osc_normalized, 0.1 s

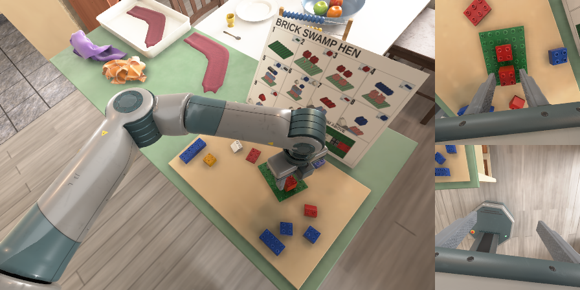R 449 -141 1127, 0 0 -100, 0 -100 0, 128. L 669 255 876, 0 0 -100, 99 -17 0, 51. Camera 444 119 1532, 17 47 -86, 81 -56 -15

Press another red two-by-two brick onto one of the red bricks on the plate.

[0.000, 0.000, 0.000, 0.000, 0.000, 0.000, -1.00, 0.000, 0.000, 0.000, 0.000, 0.000, 0.000, 0.21]
